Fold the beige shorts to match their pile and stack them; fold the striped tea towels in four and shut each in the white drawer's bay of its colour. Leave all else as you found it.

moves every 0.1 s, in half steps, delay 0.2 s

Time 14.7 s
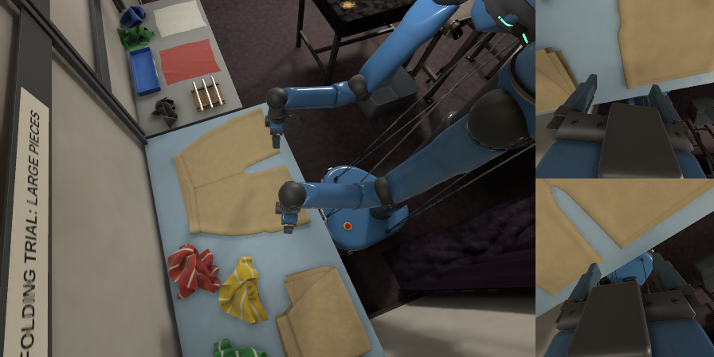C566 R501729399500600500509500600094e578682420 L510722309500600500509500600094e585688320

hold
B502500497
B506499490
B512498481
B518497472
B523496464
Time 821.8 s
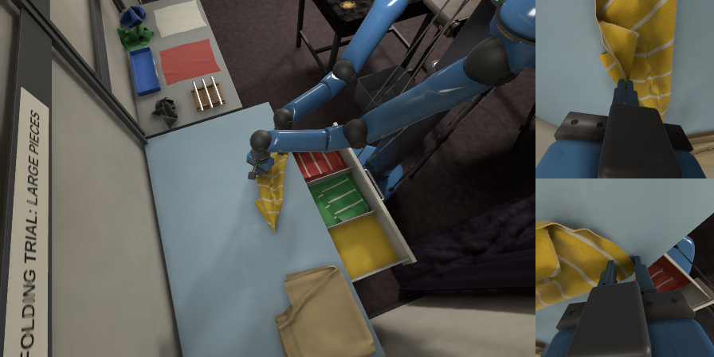C566 R507756399500600500534501594034e569690449 L483736361492600498586506450002e567679369

hold
hold
R502506504500500500494
hold
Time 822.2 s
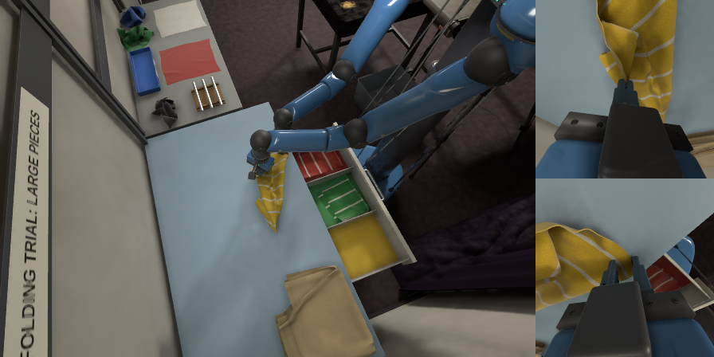C566 R507756399500600500534500594028e569690449 L483736361492600498586506450002e567679369

R505506504502500499500
hold
R502506504502500499495
hold
hold
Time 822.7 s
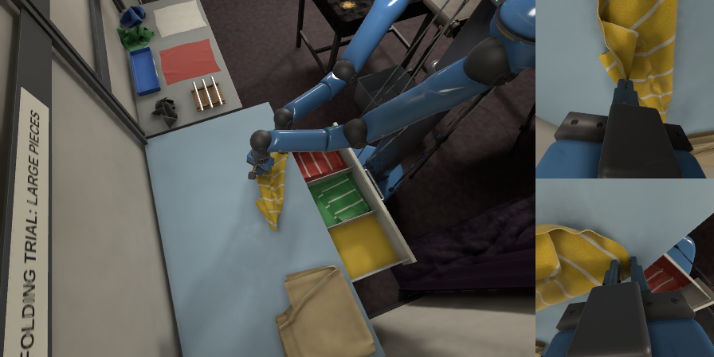C566 R507756399499600499534501594022e570690449 L483736361492600498586506450002e567679369

hold
R502506504502500499494
hold
hold
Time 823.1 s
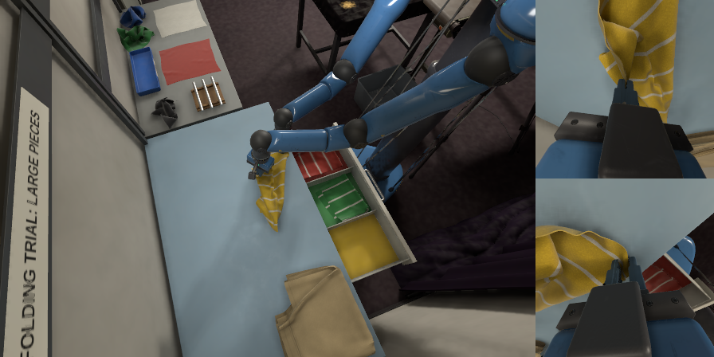C566 R507756399500600499534501594013e570690449 L483736361492600498586506450002e567679369

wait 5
R502506504502500499494
R502506504502500499494
R502506504502500499494
hold
hold
hold
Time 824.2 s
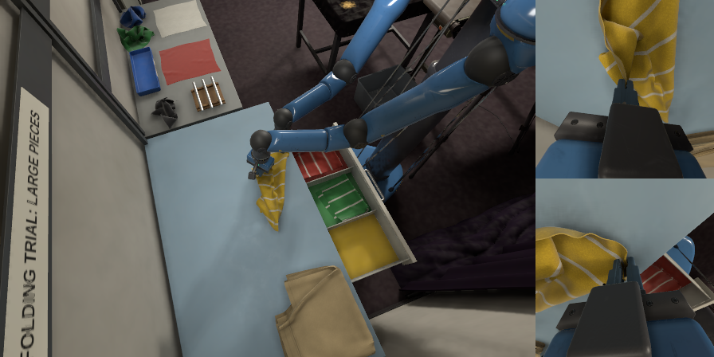C566 R507756399500600500534501594009e569690449 L483736361492600498586506450002e567679369

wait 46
R500500500500500500500
hold
hold
hold
R500500500
hold
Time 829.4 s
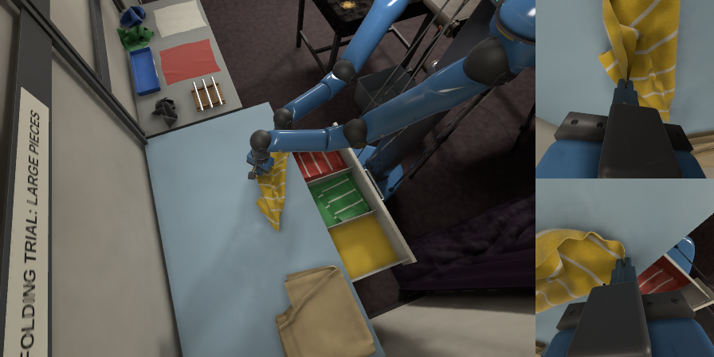C566 R507756399500600500534500594004e569690449 L483736361492600498586506450002e567679369

hold
hold
R500500500500500500505
hold
R500500500500500500495
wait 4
